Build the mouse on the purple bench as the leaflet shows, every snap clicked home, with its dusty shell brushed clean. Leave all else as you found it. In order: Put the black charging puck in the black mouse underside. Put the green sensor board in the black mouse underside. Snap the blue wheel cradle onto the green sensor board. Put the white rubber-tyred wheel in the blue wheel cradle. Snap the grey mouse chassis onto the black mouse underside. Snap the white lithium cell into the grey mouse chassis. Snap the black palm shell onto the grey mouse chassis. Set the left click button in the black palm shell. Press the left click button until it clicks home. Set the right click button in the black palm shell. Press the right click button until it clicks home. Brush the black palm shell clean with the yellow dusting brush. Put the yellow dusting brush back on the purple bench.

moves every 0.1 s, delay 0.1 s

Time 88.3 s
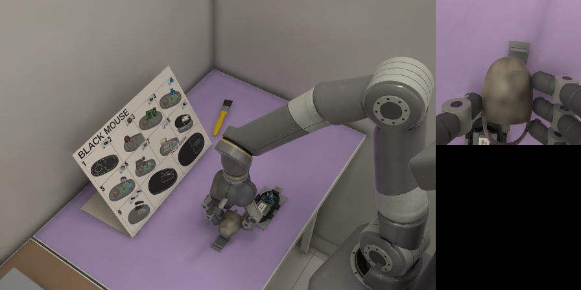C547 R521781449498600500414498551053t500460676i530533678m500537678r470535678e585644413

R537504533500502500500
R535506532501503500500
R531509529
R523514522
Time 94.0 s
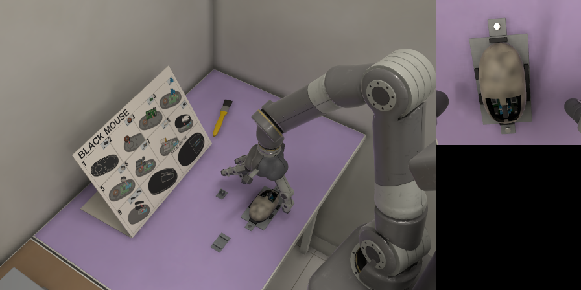C547 R539786472500600497433502574123t500424676i530625657m500570678r470625657e584647424

R503496530496532497500t500507500m500488500
R503497529496532497500t500507500m500488500
R503497529497532496500t500508500m500488500
R503498530497532496500t500509499m500488499
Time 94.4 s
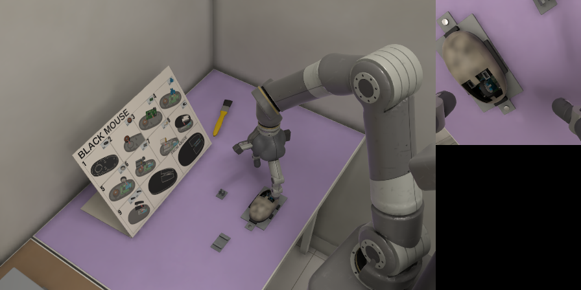C547 R540784485502599490478511597102t500431676i530625657m500556678r470625657e580650432

R503499529497532495500t500509500m500488495
R504499529497531494500t500509500m500488489e492512521
R503499529497531494500t500510500m500487483
R504500529498531494500t500510500m500489487
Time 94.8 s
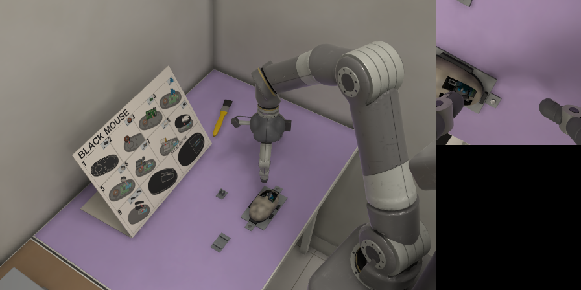C547 R541783498504598483527515595077t500440676i530625657m500540671r470625657e576656442

R503501529498531493500t500510499m500490492
R503501529498531492500t500511493m500490498
R503502530498531492500t500512488m500488500
R503502529498531492500t500512484m500495500
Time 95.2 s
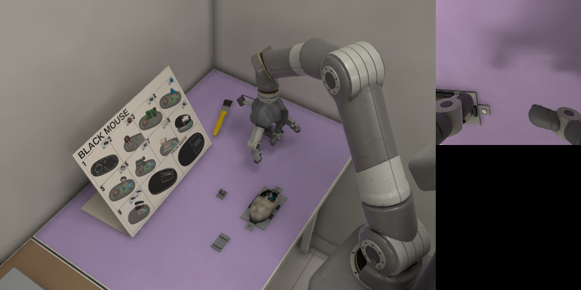C547 R543783511505597477570512570051t500453673i530625657m500527660r470625657e570663451

R503503529498531491500t500512487m500495500
R504504529498531491500t500509492
R504504529498531490500t500507497
R504504529498530490500t500506500
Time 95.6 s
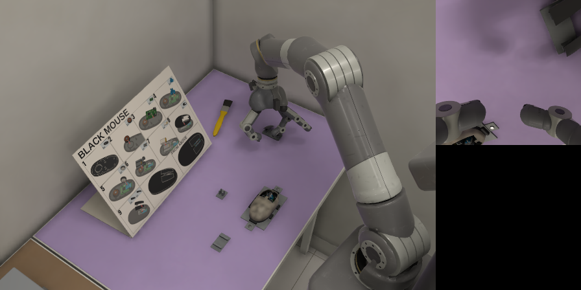C547 R544785525506595470598500522029t500468657i530625657m500521660r470625657e564675461

R503506529498530489500t500505501
R503507529498529489500t500507501
R503508527499527489500
R503510524499524490500t500505500
